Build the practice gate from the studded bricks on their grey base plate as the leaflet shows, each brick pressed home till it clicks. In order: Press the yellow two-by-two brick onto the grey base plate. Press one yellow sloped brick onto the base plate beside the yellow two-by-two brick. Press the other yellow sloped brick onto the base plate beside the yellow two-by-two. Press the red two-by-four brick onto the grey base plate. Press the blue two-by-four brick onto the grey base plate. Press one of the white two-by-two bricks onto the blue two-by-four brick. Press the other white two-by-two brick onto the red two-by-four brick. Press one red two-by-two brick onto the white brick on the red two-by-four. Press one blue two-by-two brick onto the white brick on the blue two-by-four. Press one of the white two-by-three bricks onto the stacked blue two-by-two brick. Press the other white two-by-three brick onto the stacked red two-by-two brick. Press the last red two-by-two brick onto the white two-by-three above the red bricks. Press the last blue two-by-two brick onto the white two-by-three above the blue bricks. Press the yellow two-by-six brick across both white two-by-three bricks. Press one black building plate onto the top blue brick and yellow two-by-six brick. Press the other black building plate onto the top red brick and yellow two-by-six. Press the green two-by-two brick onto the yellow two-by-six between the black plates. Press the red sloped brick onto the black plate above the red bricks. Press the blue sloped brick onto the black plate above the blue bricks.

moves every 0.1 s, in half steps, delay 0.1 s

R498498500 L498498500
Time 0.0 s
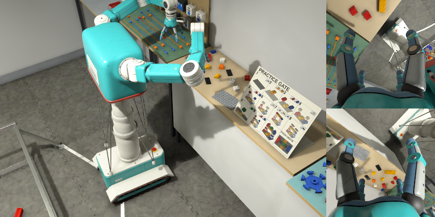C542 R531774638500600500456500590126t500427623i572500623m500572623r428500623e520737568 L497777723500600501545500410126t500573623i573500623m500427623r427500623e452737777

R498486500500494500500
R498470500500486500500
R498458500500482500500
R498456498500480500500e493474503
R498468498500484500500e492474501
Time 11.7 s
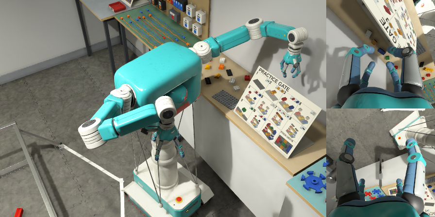C542 R491765482500600500561500579126t500427623i572500623m500572623r428500623e423732473 L647768605500600499422499437043t500528623i528500623m500472623r472500623e610737663

L563554553502504498500
L543582537e498520518
L527598523500502498500e498522518
L518604516
L511608511500502500500
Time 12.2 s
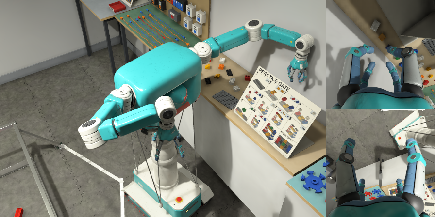C542 R491765482500600500561500579126t500427623i572500623m500572623r428500623e423732473 L660788616500600500421500439043t500528623i528500623m500472623r472500623e610742668

L509608509500504500500
L507606505
L502606504498502500500
L500600504498502500500
L500590504500502498500
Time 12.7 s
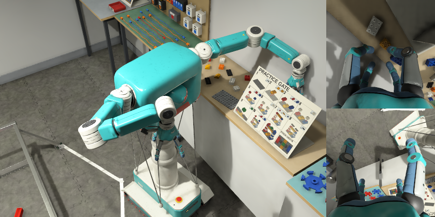C542 R491765482500600500561500579126t500427623i572500623m500572623r428500623e423732473 L662818618500600500419500441043t500528623i528500623m500472623r472500623e611752668

L500572500500502498500
L500552500
L498526502
L498506502
hold
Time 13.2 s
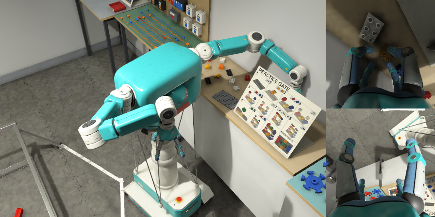C542 R492765482500600500561500579126t500427623i572500623m500572623r428500623e423732473 L663834618500600500419500442043t500528623i528500623m500472623r472500623e612759666

L500496500
hold
L498484500m500499500
L494470503
L484480504
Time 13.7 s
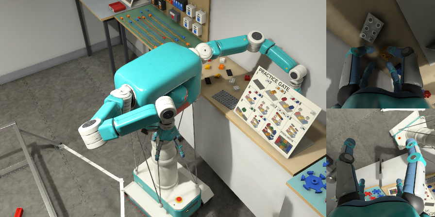C542 R492765482500600500561500579126t500427623i572500623m500572623r428500623e423732473 L662832618501600500419500442043t500528623i528500623m500472623r472500623e612759667

L473502507500502502500
L477510507
hold
L498498502
hold
